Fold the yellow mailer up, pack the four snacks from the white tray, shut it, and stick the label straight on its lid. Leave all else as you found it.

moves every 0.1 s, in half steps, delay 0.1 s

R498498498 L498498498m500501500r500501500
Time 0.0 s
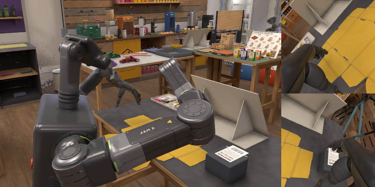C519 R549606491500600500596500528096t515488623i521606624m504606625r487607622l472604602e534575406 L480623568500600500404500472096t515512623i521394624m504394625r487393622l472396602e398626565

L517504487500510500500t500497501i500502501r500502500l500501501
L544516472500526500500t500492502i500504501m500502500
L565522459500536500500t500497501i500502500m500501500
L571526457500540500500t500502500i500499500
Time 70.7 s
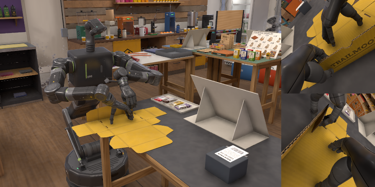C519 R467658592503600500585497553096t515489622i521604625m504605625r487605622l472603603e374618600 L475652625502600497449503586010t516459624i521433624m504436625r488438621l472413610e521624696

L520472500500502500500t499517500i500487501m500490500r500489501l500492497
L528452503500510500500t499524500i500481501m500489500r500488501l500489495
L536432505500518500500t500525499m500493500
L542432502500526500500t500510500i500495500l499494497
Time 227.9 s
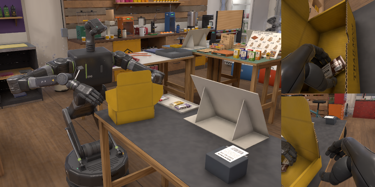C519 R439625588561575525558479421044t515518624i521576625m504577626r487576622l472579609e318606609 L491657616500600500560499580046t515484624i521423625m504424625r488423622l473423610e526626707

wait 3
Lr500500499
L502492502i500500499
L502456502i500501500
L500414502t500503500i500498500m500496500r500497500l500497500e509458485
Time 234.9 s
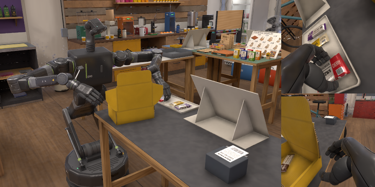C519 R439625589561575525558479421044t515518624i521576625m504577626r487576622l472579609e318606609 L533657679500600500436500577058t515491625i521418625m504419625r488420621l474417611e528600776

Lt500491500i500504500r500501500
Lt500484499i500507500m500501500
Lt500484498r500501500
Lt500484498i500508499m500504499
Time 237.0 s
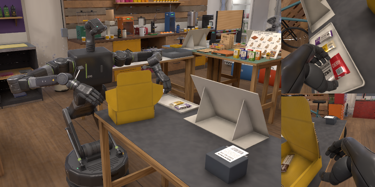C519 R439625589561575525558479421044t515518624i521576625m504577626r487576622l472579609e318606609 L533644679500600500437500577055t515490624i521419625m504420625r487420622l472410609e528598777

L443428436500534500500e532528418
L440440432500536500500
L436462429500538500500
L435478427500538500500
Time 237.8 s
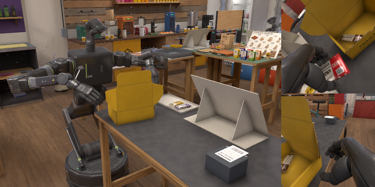C519 R439625588561575525558479421044t515518624i521576625m504577626r487576622l472579609e318606609 L509628652501600501481499598055t515490624i521419625m504420625r487420622l472410609e537609741

L434498428498538502500
L436498429498538500500e486506414
L436498429498540500500
L436498429498538500500
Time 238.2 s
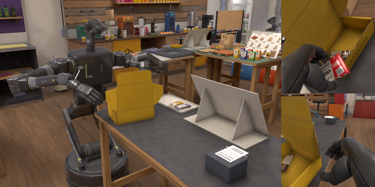C519 R439625588561575525558479421044t515518624i521576625m504577626r487576622l472579609e318606609 L496629637500600501509499600055t515490624i521419625m504420625r487420622l472410609e534612722

L434500428498538500500
L434498428498538500500
L434500428500540502500
L438504431500538502500
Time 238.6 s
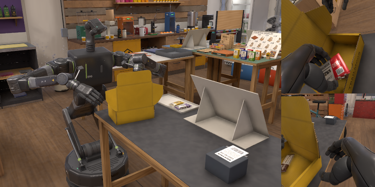C519 R439625588561575525558479421044t515518624i521576625m504577626r487576622l472579609e318606609 L482629621501600501536499593055t515490624i521419625m504420625r487420622l472410609e528613704

L448514443498532500500
L461528458498522500500
L476550475498514500500
L488574488498508500500
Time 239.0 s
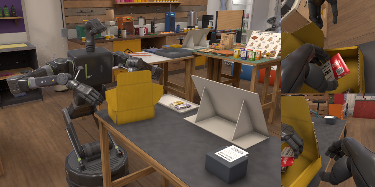C519 R439625588561575525558479421044t515518624i521576625m504577626r487576622l472579609e318606609 L471632608501600501557499582055t515490624i521419625m504420625r487420622l472410609e520614690

L496592497e495546513
L500598502e496546520
L502580502e497538516
L502550502t500488499i499506499m500503499
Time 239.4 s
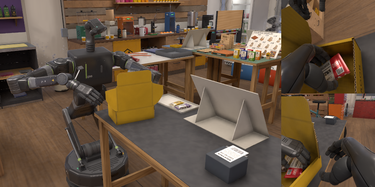C519 R439625588561575525558479421044t515518624i521576625m504577626r487576622l472579609e318606609 L469650606501600500560499580055t515490624i521419625m504420625r487420622l472410609e518622692

L500522502t500496500i500502500m500501500r500501500
Lt500501500i500499500m500499500r500499500
Lt500501500i500499500m500499500r500498500l500499499
Lt500501500i500498500m500498500r500497500l500498499
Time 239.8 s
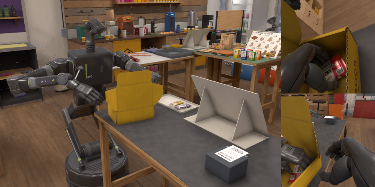C519 R439625588562575525558479421044t515518624i521576625m504577626r487576622l472579609e318606609 L469657606501600500559500580057t515491624i521419625m504419625r487420622l472410609e517626693

Lt500502500i500497500m500497500r500497500l500496499
Lt500505500i500493500m500493500r500493500l499493497
Lt500504500m500493500l499495498
Lt500501500i500497500l500499500
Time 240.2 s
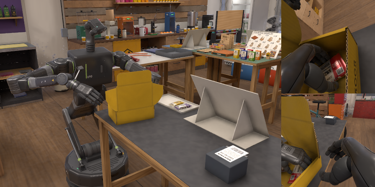C519 R439625588562575525558479421044t515518624i521576625m504577626r487576622l472579609e318606609 L469657606501600500559500580064t515494625i521415625m504416625r487416622l473407608e517626693

Ll500502501
Ll500504502
hold
Lm500501500
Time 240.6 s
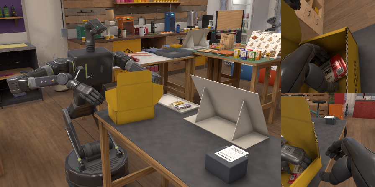C519 R439625588562575525558479421044t515518624i521576625m504577626r487576622l472579609e318606609 L469657606501600500559500580069t515495624i521411625m504411625r487412622l472408608e517626693

hold
L502490502
L502454502
L502414502t500498500i500503500m500503500r500503500l500503501
L501392504t500497500i500502500m500501500
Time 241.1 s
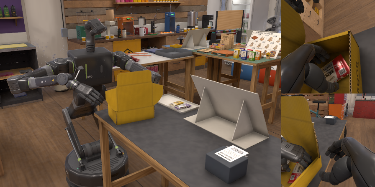C519 R439625588561575525558479421044t515518624i521576625m504577626r487576622l472579609e318606609 L470651606501600500559500581068t515495624i521412625m504412625r487412622l472409609e518624692

L503392507t500492500i500504500m500502500
L512414512500494500500t499500500i500501500m501500500
L525442521502488500500t500495500i500504500m500503500l500501500
L546466537502480500500t500502500i500500501m500501500l500499499
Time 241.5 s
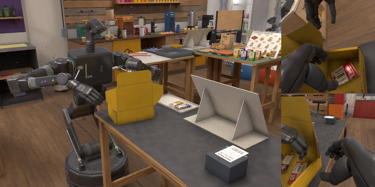C519 R439625588562575525558479421044t515518624i521576625m504577626r487576622l472579609e318606609 L471632608501600500557500582061t515491625i521415625m504414625r487414622l472412610e519614689

L564480551500472502500t500501500i500499500l500499499e541490561
L580490562500464502500i500499500l500500499
L585494567500460500500l500501500
L587498567500460500500
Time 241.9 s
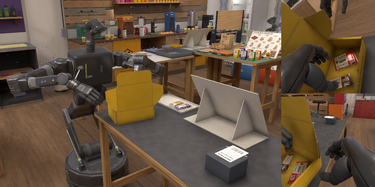C519 R439625588562575525558479421044t515518624i521576625m504577626r487576622l472579609e318606609 L485629618500600500538500592061t515491625i521415626m504415625r487414622l472412609e527612701

L588496563500460500500
L590498560502460500500
L592498554502460498500
L594498552500460498500
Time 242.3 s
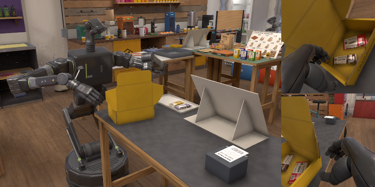C519 R439625588562575525558479421044t515518624i521576625m504577626r487576622l472579609e318606609 L503628631500600500510500600061t515491625i521415626m504415625r487414622l472413609e534612719

L594498552500460500500
L592498552500460500500
L592500550500460500500e506484564
L595502549500460498500
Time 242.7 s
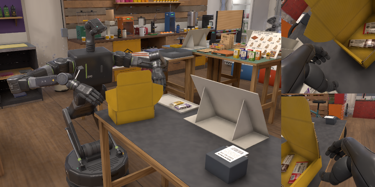C519 R439625589561575525558479421044t515518624i521576625m504577626r487576622l472579609e318606609 L523629641500600500481500598061t515491625i521415626m504415625r487414622l472413609e536611734

L593508548500460498500
L589530545500462500500
L586552541500464500500
L579572533502468500500
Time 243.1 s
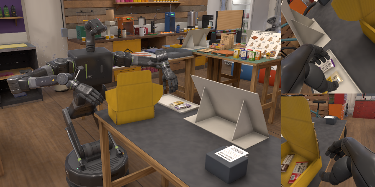C519 R439625589561575525558479421044t515518624i521576625m504577626r487576622l472579609e318606609 L542633651500600500454500589061t515491625i521415626m504415625r487414622l472413609e536609746

L570576528500472498500
L541550518500482498500
L515518509
hold
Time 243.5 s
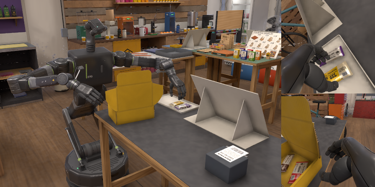C519 R439625589561575525558479421044t515518624i521576625m504577626r487576622l472579609e318606609 L554646655500600501440499580061t515491625i521415626m504415625r487414622l472413609e535611752

hold
hold
hold
L501520504t500498500i500502500m500502500r500502500l500502500
L502542509500502500500t500496500m500501500
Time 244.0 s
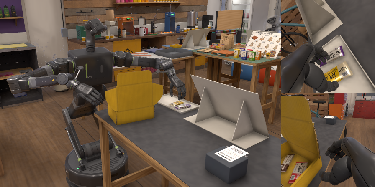C519 R439625589561575525558479421044t515518624i521576625m504577626r487576622l472579609e318606609 L554646655500600501440499580061t515491625i521415626m504415625r487414622l472413609e535611752

L502556511t500499500i500501500m500502500
L501550506t500496500i500502500
L501532504t500501500i500500499
L500512502i500499500
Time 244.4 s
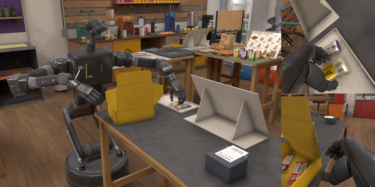C519 R439625589561575525558479421044t515518624i521576625m504577626r487576622l472579609e318606609 L555656657500600501441499581057t515489625i521417626m504417625r487416622l472415609e534613755

Li500499500
Lt500498500i500503501m500502501r500503500l500504500
Lt500496500i500505500m500504501r500505500l500506500
Lt500496500i500505500m500505500r500505500l500506500
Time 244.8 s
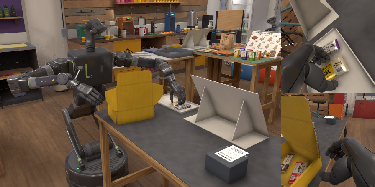C519 R439625589561575525558479421044t515518624i521576625m504577626r487576622l472579609e318606609 L555656656501600500441501581057t515489625i521417626m504417625r487417622l472416609e534613755

Lt500496500i500505500m500505500r500505500l500506500
Lt500496500i500505500m500505500r500505500l500506500
Li500505500m500505500r500505500l500506500
Lt500496500i500506500m500505500r500505500l500506500
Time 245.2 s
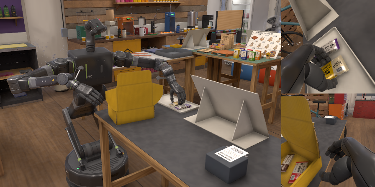C519 R439625588561575525558479421044t515518624i521576625m504577626r487576622l472579609e318606609 L555657656500600500441500581047t515484625i521422626m504423625r487424622l472424609e534614755

Lt500500499i500506500m500501500r500506500l500506500
Li500506500r500501500l500505500
Li500507500m500499500l500505500
Lt500499500i500503499m500501500r500501499l500502500
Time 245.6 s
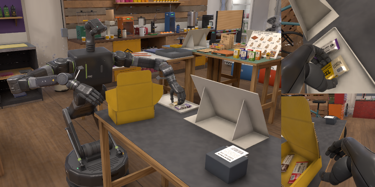C519 R439625588561575525558479421044t515518624i521576625m504577626r487576622l472579609e318606609 L555657656500600500441500581045t515485624i521426626m504426625r487428622l472431609e534614755

Lt500493500i500505499m500502500l500498500
Lt501487499i500507498m500504499
Lt501483498i500509498m500504499
Lr500502500
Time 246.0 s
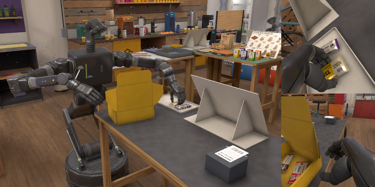C519 R439625589561575525558479421044t515518624i521576625m504577626r487576622l472579609e318606609 L555657656500600500441500581042t515484624i521427625m504427625r487428621l472431609e534614755

Li500510499m500505499l500501500
hold
Li500510498
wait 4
L498496502
L498474502
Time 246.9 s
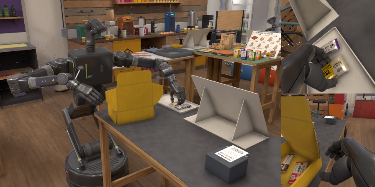C519 R439625589561575525558479421044t515518624i521576625m504577626r487576622l472579609e318606609 L555657657500600500441500581041t516484624i521427625m504427625r487428622l472432609e534614755

L498448502
L498432502e505476497
L498434502
L498456502
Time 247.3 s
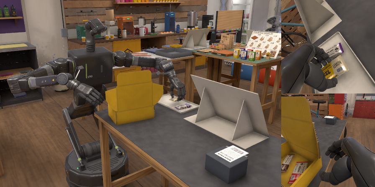C519 R439624589561575525558479421044t515518624i521576625m504577626r487576622l472579609e318606609 L555647657500600501441500581041t516484624i521427625m504427625r487428622l472432609e535611754

hold
L500496500
hold
hold
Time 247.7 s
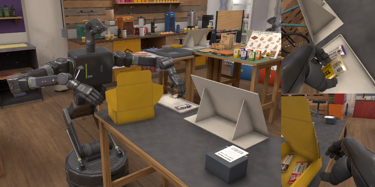C519 R439625588561575525558479421044t515518624i521576625m504577626r487576622l472579609e318606609 L555644657500600501441499581041t516484624i521427625m504427625r487428622l472432609e535609754

L467464492500514500500
L435432479500526500500
L414422469498534500500
L409438464500536500500
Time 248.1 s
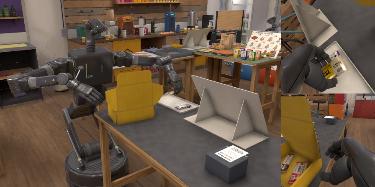C519 R439625589561575525558479421044t515518624i521576625m504577626r487576622l472579609e318606609 L546635654500600501451500587041t516484624i521427625m504427625r487428622l472432609e536609752

L404462459500538500500
L403482453500540500500
L403494451500540500500t499484498r501503499
L403496451500540500500
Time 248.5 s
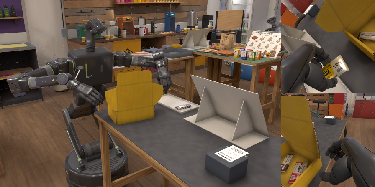C519 R439625588561575525558479421044t515518624i521576625m504577626r487576622l472579609e318606609 L527628645501600500477500597041t516484624i521427625m504427625r487428622l472432609e537609741

L403498453500540502500e494506434
L403498451500542502500e491504429
L406498450500542500500
L407498446500540500500
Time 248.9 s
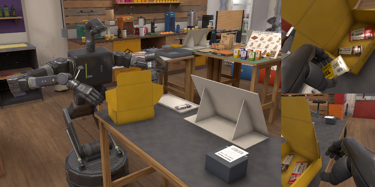C519 R439625589561575525558479421044t515518624i521576625m504577626r487576622l472579609e318606609 L507629634500600501507499600041t515484625i521428625m504428625r488428621l472432609e535611727

L407498442500540500500
L410498436500540502500
L413498433498540502500t501484497i499509499r500502500
L415502433498540500500
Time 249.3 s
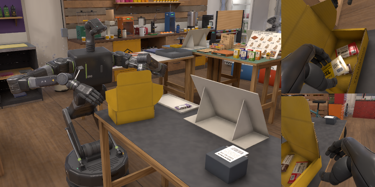C519 R439625588561575525558479421044t515518624i521576625m504577626r487576622l472579609e318606609 L488628621500600501535499594041t515484625i521428625m504428625r488428621l472432609e530612708

L422510438498536500500
L434518449498530500500
L456538465500520502500e472514464
L475558481500512502500
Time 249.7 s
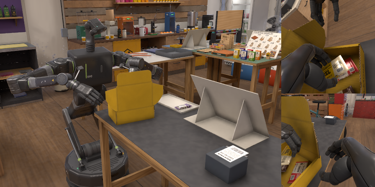C519 R439625588561575525558479421044t515518624i521576625m504577626r487576622l472579609e318606609 L473632609501600500557499582041t515483625i521427626m504427625r488428622l472432609e521613692

L491584494
L498596502498502500500
L501582504
L502552502t500488498i500507499m501503499
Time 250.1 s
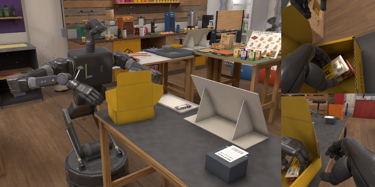C519 R439625588561575525558479421044t515518624i521576625m504577626r487576622l472579609e318606609 L471649607501600501560499580041t515483625i521427626m504427625r488428622l472432609e518621692

L500522502t500496500i500502500m500501500r500501500
L500506502t500501500i500499500m500499500r500499500l500499500
Lt500501500i500498500m500499500r500498500l500498500
Lt500501500i500498500m500498500r500497500l500497500
Lt500502500i500497500m500497500r500497500l500497500
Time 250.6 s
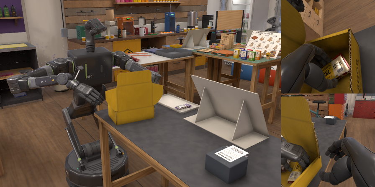C519 R439625588562575525558479421044t515518624i521576625m504577626r487576622l472579609e318606609 L471654607500600500560500580044t515486625i521426626m504426626r488427622l472431609e518625693

Lt500505500i500492500m500493500r500493500l500493500
Li500489500m500493500r500492500l500487500
Lt500501500i500489500r500494500
Li500496499m500496500l500493500
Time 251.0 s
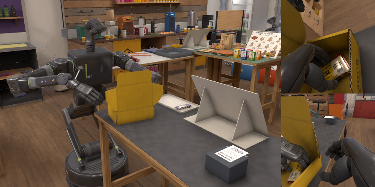C519 R439625588562575525558479421044t515518624i521576625m504577626r487576622l472579609e318606609 L471654607500600500560500580055t515490625i521420626m504421625r488420622l472423609e518625693

Li500502500
Lt500499500i500503500
Lm500501500
Li500501500m500501500
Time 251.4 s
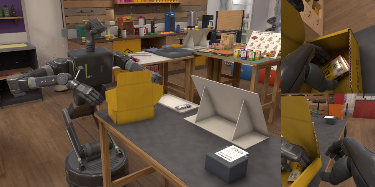C519 R439625588561575525558479421044t515518624i521576625m504577626r487576622l472579609e318606609 L471654607501600500560499580056t515489625i521417626m504417625r488418622l472415609e518625693

L500490502
L502464502
L502430502
L502406502
L503398505500498500500
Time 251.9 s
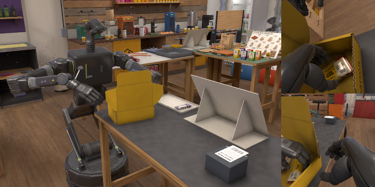C519 R439625588561575525558479421044t515518624i521576625m504577626r487576622l472579609e318606609 L471648607501600500560499580056t515489625i521418626m504418625r488418622l472415609e518622692

L512418512500494500500e511454496
L525444519500490500500
L547468533500484500500
L564480547500476500500
